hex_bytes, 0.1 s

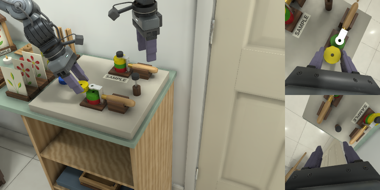R -8 444 775, 0 100 0, -35 0 94, 62. L -231 557 775, 44 90 -5, -11 0 -99, 49. Base. Camera 1514, -3 62 78, 100 5 0

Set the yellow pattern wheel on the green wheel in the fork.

80080080080080080057282880F81580080080095E800800800
